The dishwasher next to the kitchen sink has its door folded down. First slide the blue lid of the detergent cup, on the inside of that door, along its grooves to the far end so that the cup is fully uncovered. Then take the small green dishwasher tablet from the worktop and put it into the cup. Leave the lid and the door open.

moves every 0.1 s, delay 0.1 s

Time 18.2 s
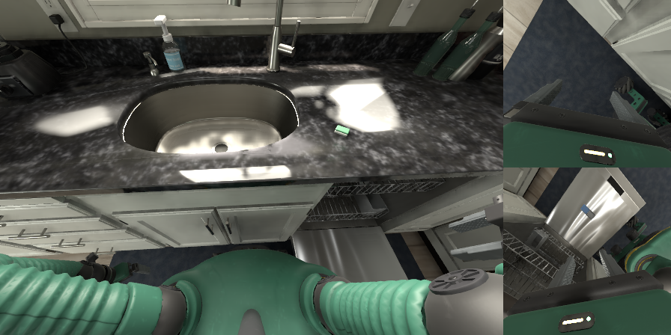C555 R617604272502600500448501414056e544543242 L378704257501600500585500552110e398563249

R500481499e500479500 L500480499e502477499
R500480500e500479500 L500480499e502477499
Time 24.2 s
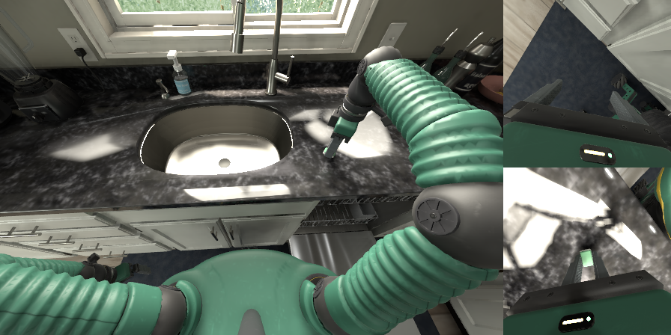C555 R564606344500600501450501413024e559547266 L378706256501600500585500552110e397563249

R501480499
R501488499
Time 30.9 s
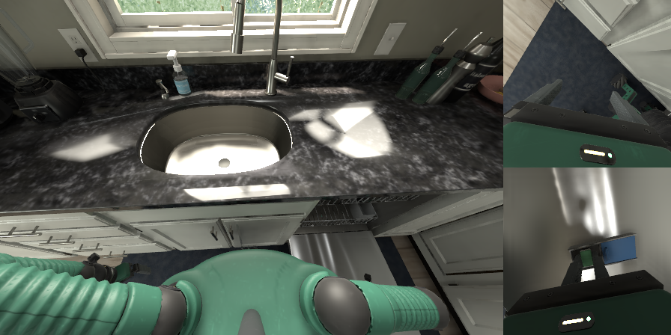C555 R639795240500600497600500505024e618654239 L378706257500600500585500552110e396564250

R500506499
R500507500
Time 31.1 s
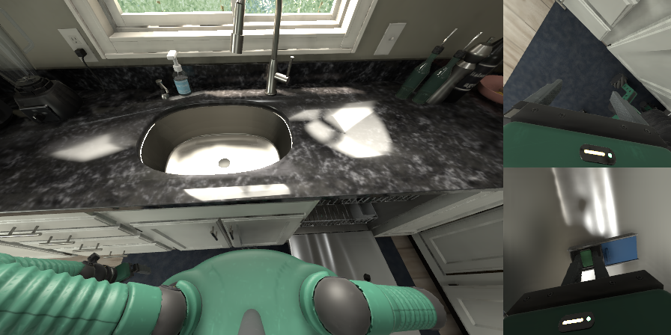C555 R639796239500600497600500506024e617655239 L378706257500600500585500552110e396564250

R501506500
R501506500
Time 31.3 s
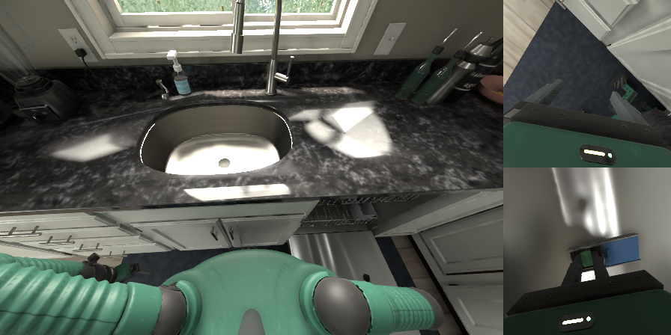C555 R639797240500600497600500506024e617656239 L378706257500600500585500552110e396564250

R500501500
hold
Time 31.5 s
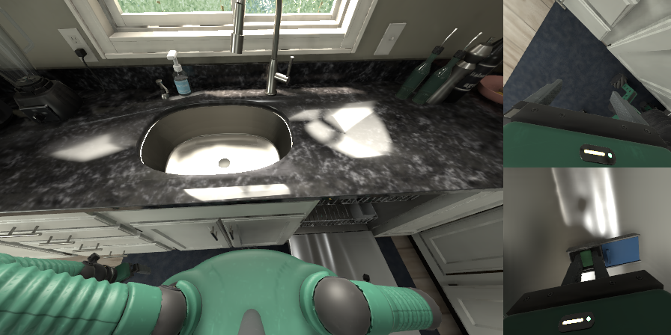C555 R640798240500600497600500506024e617656239 L378706257501600500585500552110e396564250

hold
hold
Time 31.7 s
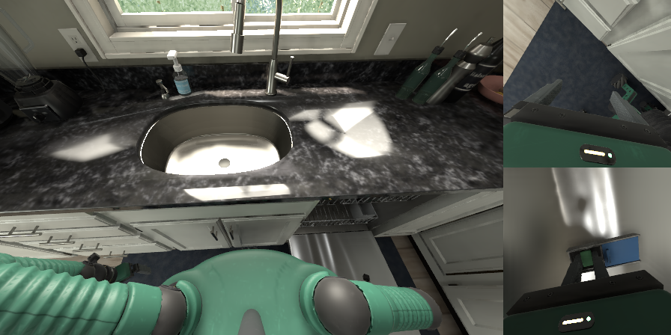C555 R639798239500600497600500506024e616656239 L378706257500600500585500552110e396564250

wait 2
R500501500500500500510
R500501500500500500507
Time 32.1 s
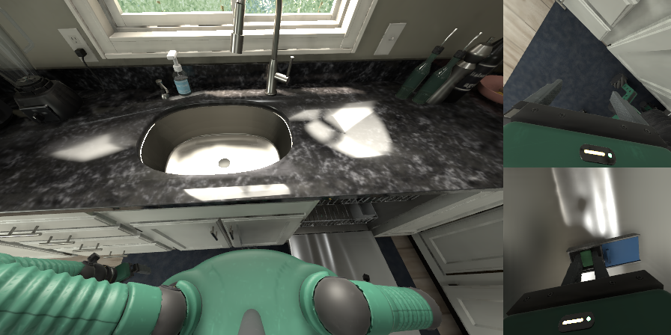C555 R639798240500600497600500506024e616656239 L378706257500600500585500552110e396564250

hold
R500494501
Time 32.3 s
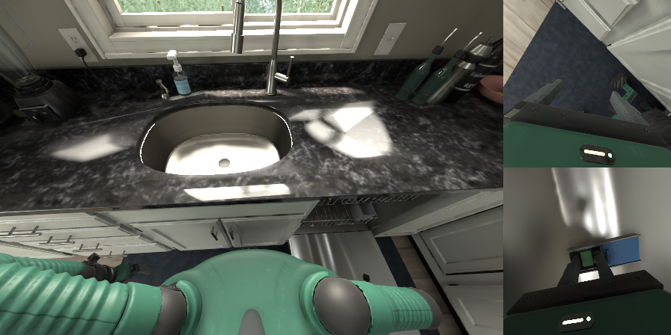C555 R639798240500600497600500506031e616656239 L378706257500600500585500552110e396564250

R500482501500500500511
R501470501
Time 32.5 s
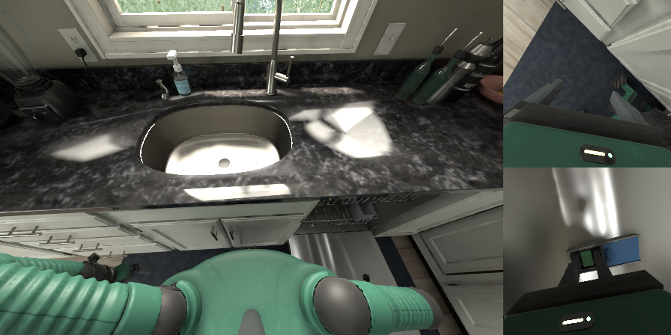C555 R639796240500600497600500506031e618652240 L378706257500600500585500552110e396564250

R500461501500500500529
R500456501
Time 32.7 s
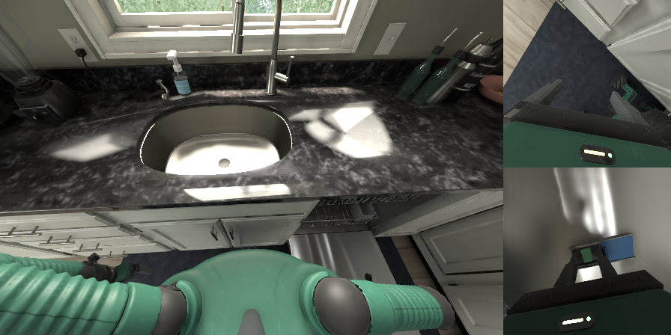C555 R639788240501600497600499506048e622643241 L378706257500600500585500552110e396564250

R500453502500500501525
R500459502
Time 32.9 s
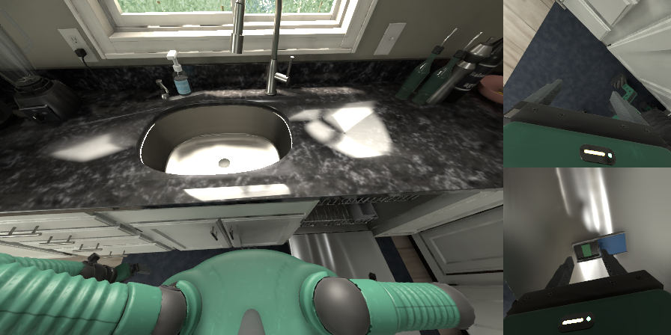C555 R639781240501600497600499506068e623637242 L378706257500600500585500552110e396564250

R499469501
R499483500
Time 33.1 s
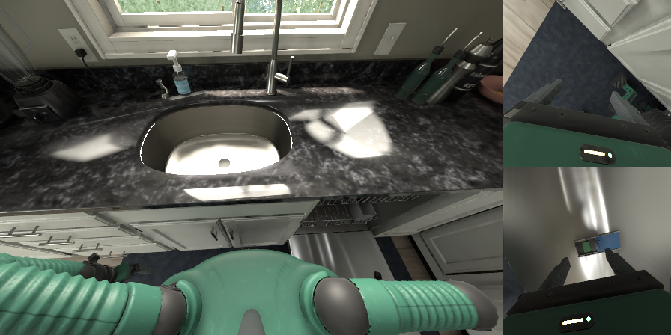C555 R639770241501600497600499505080e625624243 L378706257500600500585500552110e396564250

R500494500
hold
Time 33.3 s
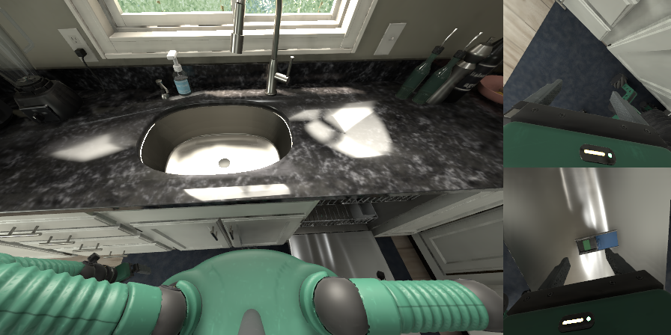C555 R639767241501600497600499506080e625623243 L378706257500600500585500552110e396564250

R500501500
hold
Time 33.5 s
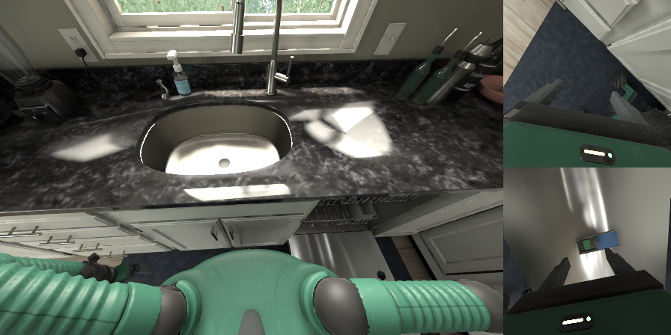C555 R639767241500600497600500506080e625623243 L378706257500600500585500552110e396564250

hold
hold
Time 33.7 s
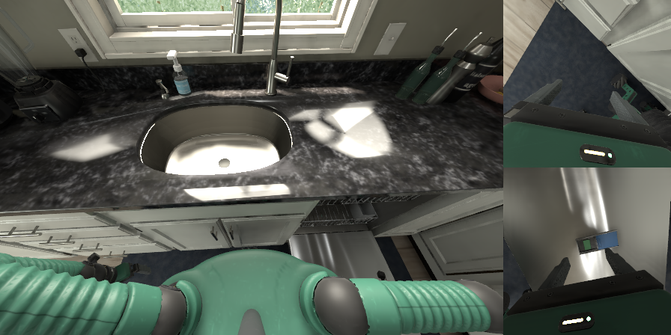C555 R639767241500600497600500506080e625623243 L378706257500600500585500552110e396564250

hold
hold
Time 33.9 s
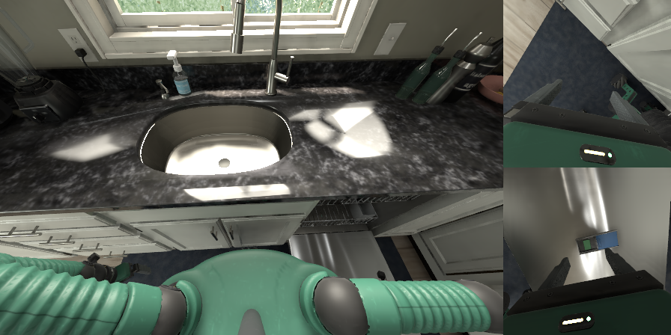C555 R639767241500600497600500506080e625623243 L378706257500600500585500552110e396564250

hold
hold
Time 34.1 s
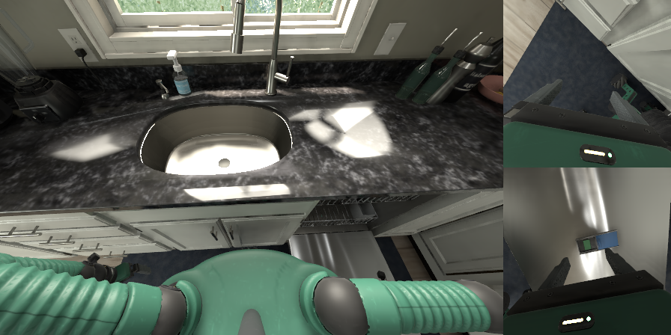C555 R639767241500600497600500506080e625623243 L378706257500600500585500552110e396564250

hold
hold
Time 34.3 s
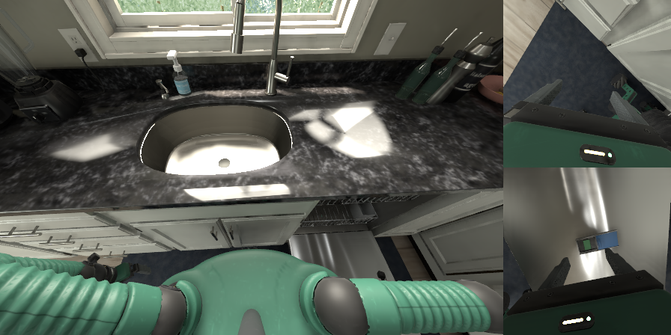C555 R639767241500600497600500506080e625623243 L378706257500600500585500552110e396564250

done
